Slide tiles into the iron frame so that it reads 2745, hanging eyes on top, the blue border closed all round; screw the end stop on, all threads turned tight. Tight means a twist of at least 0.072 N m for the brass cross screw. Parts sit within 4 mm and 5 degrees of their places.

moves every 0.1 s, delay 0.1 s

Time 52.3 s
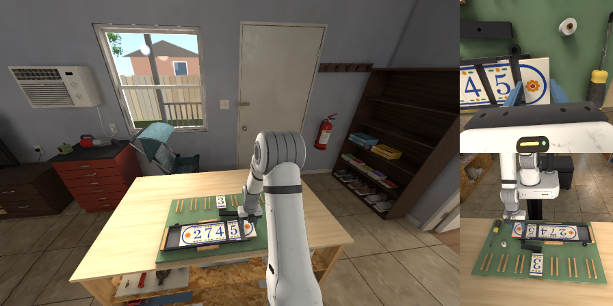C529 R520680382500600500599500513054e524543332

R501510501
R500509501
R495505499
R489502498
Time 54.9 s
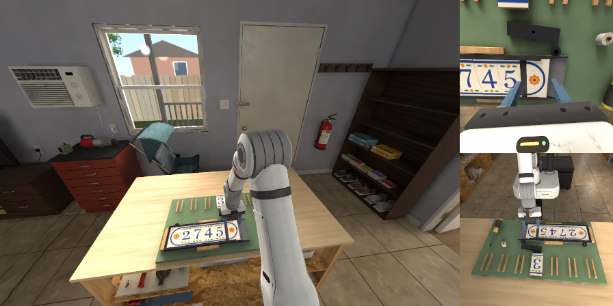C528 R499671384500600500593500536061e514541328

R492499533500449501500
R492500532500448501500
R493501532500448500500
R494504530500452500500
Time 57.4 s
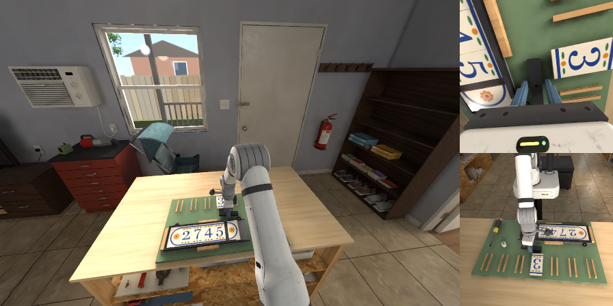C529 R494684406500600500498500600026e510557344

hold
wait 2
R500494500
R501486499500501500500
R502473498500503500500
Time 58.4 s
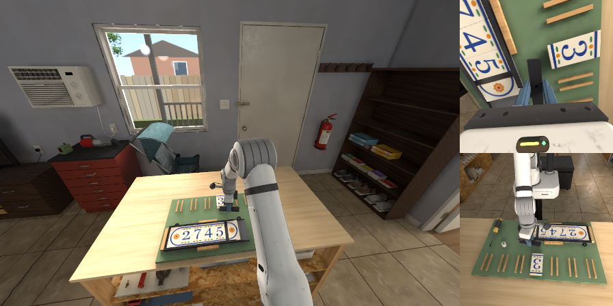C529 R497672403500600500518500598025e513548336

R525497473500546500500
R525498472500547500500
R526499472500547500500
R524500472499546499500
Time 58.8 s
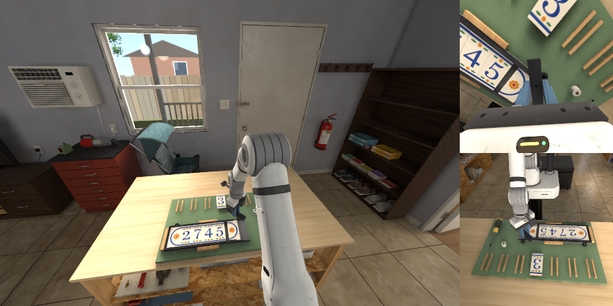C529 R506671392500600500572500569025e518542329

R523503474499543499500
R518509479500535500500
R514516484500526500500
R507518491500515500500
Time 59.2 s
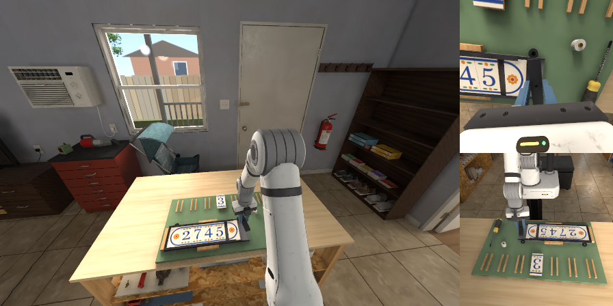C529 R515673383500600500598500522025e522541327

R503516497
hold
R500502500
R500499500500500500500
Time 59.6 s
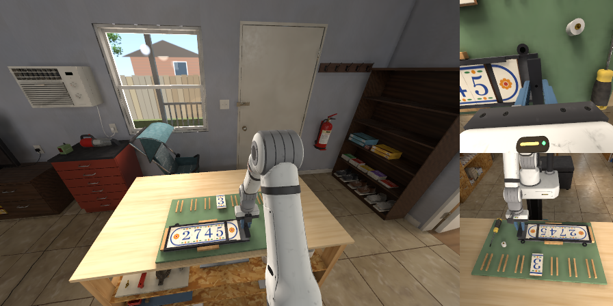C529 R516679381500600500599500513025e522542330

hold
hold
R501504500
R501508500
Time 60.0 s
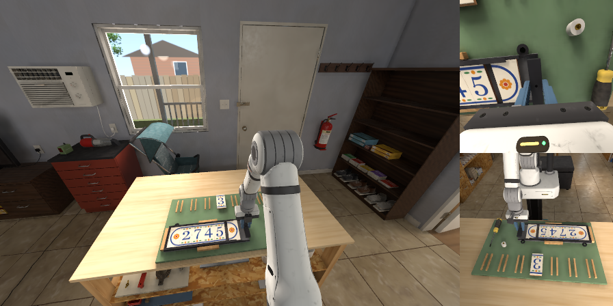C529 R516679381500600500599500513025e522543331

R501510500
R500508500
R497504499
R493501498
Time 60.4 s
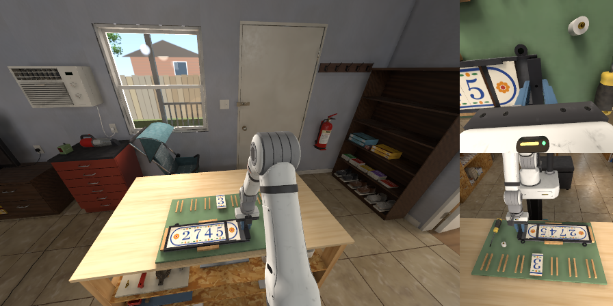C529 R516683381500600500599500513025e522545333

R491500499
R490500498
R491500499
R491500499
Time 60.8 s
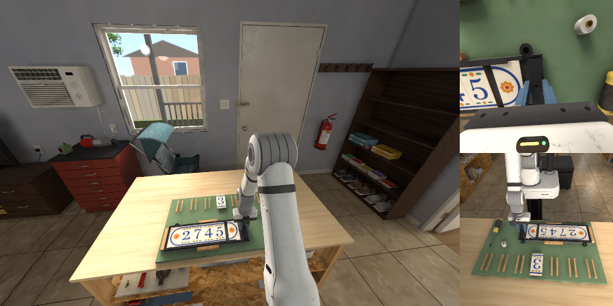C529 R513683381500600500599500513025e519545333

hold
hold
R500500499
hold
hold
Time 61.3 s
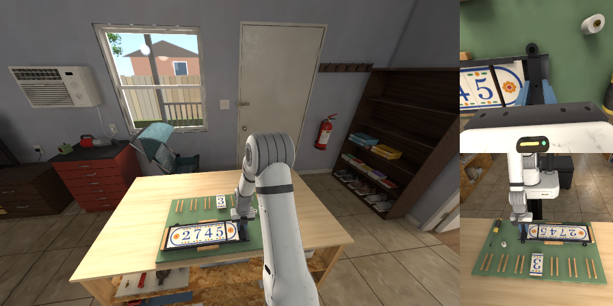C529 R511683381500600500599500513025e519545333

R500501500500500500510
R500501500500500500507
hold
hold
hold
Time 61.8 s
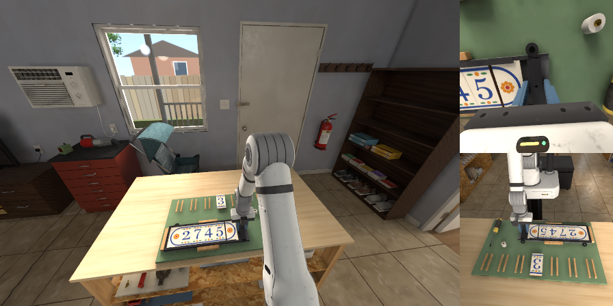C529 R511683381500600500599500513032e519545333

hold
R500498500
R500496500
R499495500
R496497499
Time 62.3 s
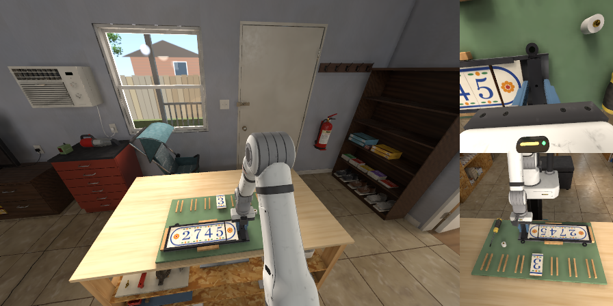C529 R511682381500600500599500513032e519544332

R494499499
R494500499
R494500499
R494500499
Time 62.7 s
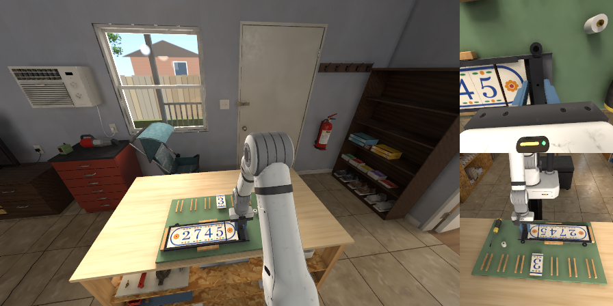C529 R509682380500600500599500513032e518544332

R494500499
R494500499
R494500499
R493500499
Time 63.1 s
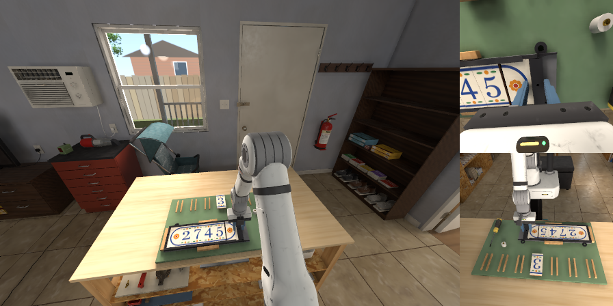C529 R507682380500600500599500513032e517544332

R495499500
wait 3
R499500500
hold
R498500499
hold
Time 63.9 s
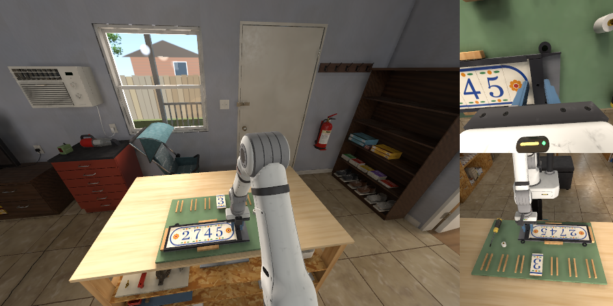C529 R505681380500600500599500513032e515544331

hold
hold
R499495500
R500487501
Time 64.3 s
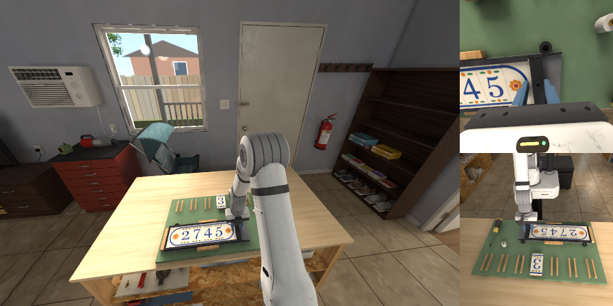C529 R505681380500600500599500513032e515544331

R503477503500495500500
R508472507500489500500
R515478515500477500500
R521487522500467500486
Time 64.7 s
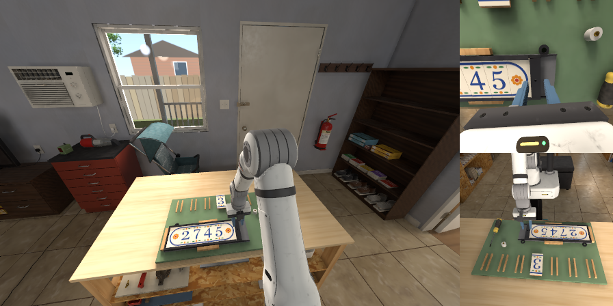C529 R507673382500600500597500522032e517541327

R526496527499460500500
R528499529500458500500
R528500529500457500500
R528500528500457500500
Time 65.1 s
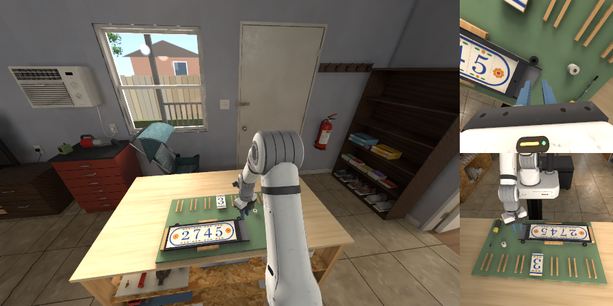C529 R517671392500600500572500570018e522542330

R528500528500457500500
R527502527500459501500
R524504524500463501500
R520508520501469500500
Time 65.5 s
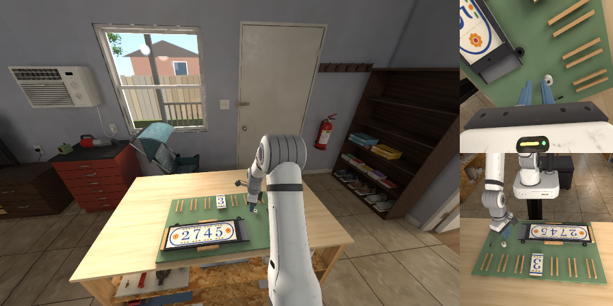C529 R529671404499600499516501599018e529548338

R514510514501478500500
R508511507500488500500
hold
R500502500
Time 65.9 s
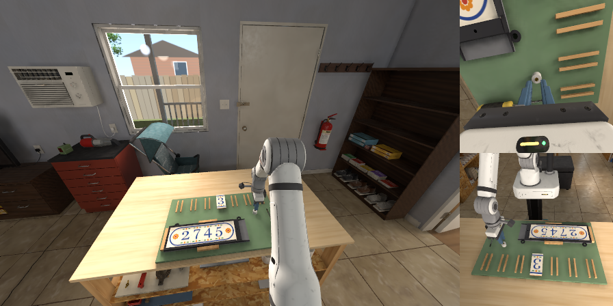C529 R533675408500600499495501600018e531552342

R499499500501500499500
hold
R500500500
hold
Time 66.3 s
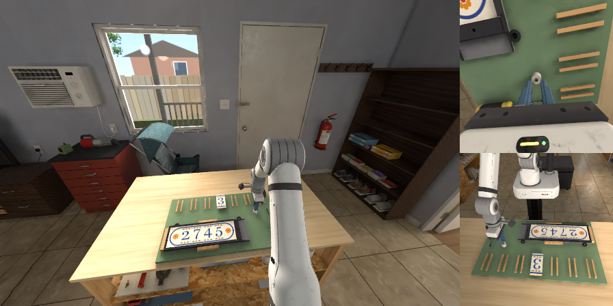C529 R533675408500600500495500600018e530552341

R500503500
R499508500
R498512501500500501500
R499513501
R500510500
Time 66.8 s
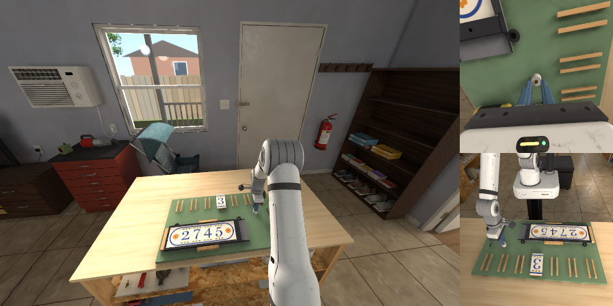C529 R532678409500600500495500600018e531554344

R500505499
hold
R500501500500500500490
hold
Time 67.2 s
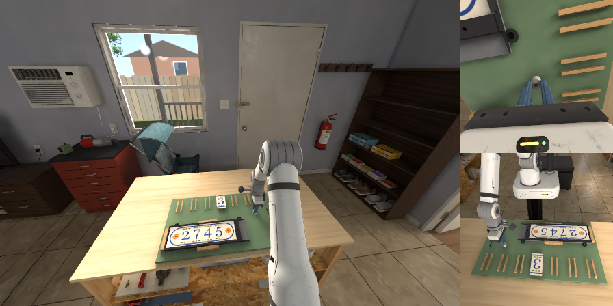C529 R532680409500600500495500600018e531555344

hold
hold
hold
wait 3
R500496500
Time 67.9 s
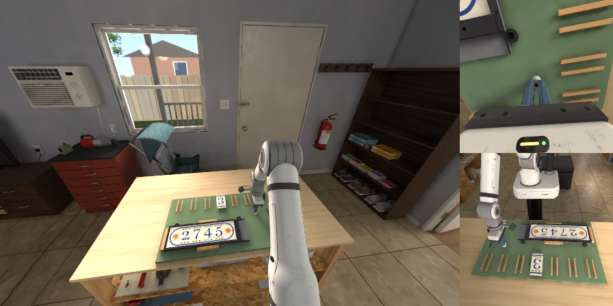C529 R532680409500600500495500600008e531555344

R500489499
R498481498500497500500
R495477495500493500500
R489481488500482500500
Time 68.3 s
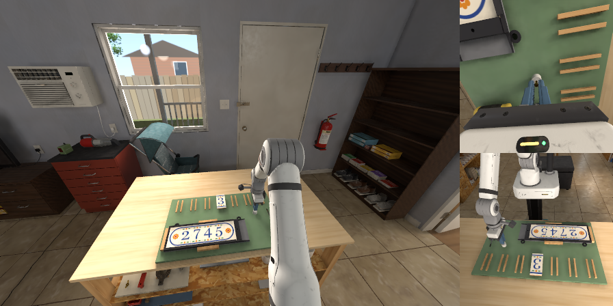C529 R532675408500600500493500600008e530553342

R483487480500471500500
R477494474500462500500
R474497472500458500500
R473500471499456501500
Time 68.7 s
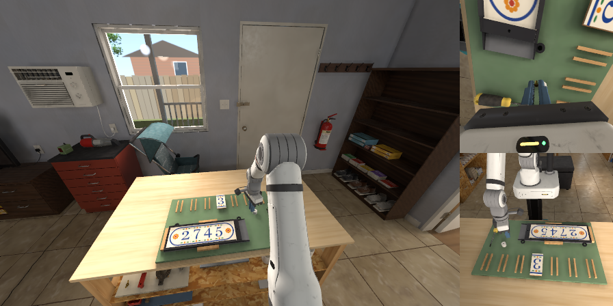C529 R523671399500600500447500585008e526545334

R473499471499455501500
R473500470500455501500
R474500471500456500500
R476501473500461500500
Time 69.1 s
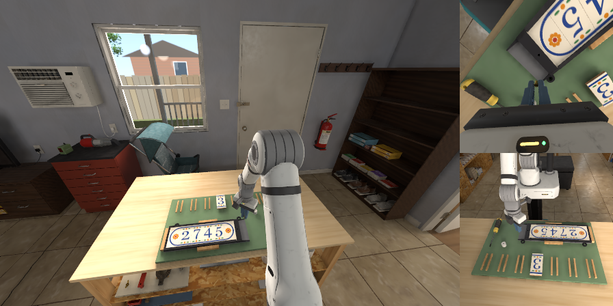C529 R513671387500600500407500538008e521541328

R480503477500466501500
R486505484500476501500
R492506491499486500500
R496505496
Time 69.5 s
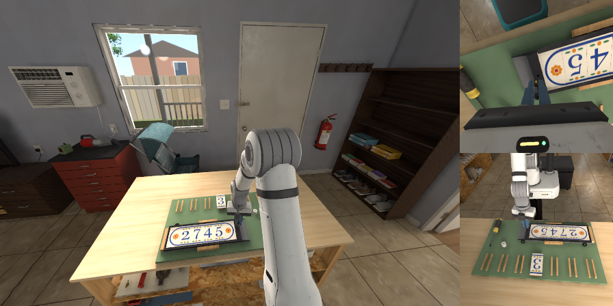C529 R506673380500600500400500503008e517540325

hold
R501500499500500501500
hold
hold
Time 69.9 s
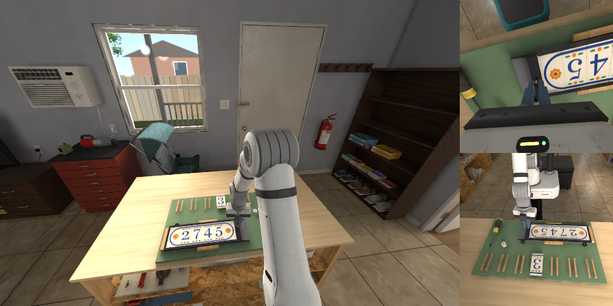C529 R506673379500600499400500502008e517540326

hold
R499501500
R498503500
R498505500501500500500
R499506500
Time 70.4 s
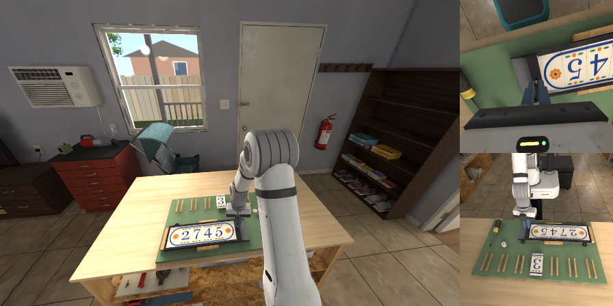C529 R506674380500600499400500502008e517540326

R500506499
R500505500
R500504500
R500504500
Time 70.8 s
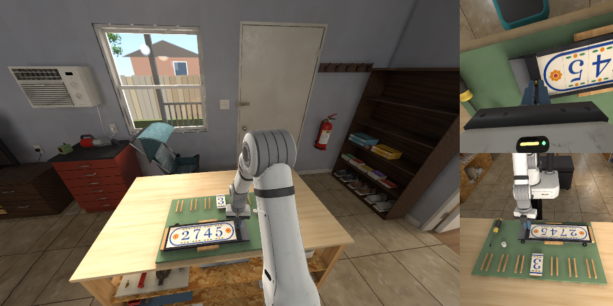C529 R506676379500600500400500502008e517541327

R500505500
R500505500
R500505500
R500505500
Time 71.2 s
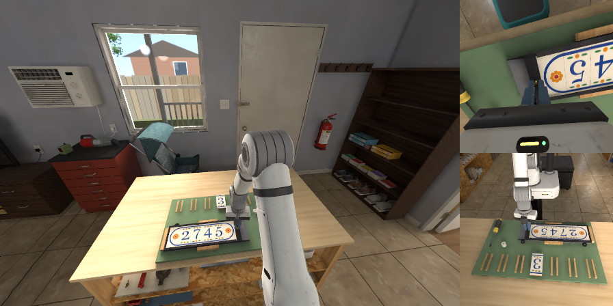C529 R505678379500600500400500502008e516542329

R500505500
R500504500
R500503500
R500500500
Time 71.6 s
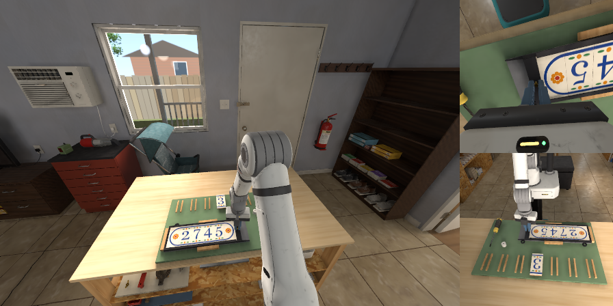C529 R506680379500600500400500502008e516543330

hold
R500498500
hold
hold
hold
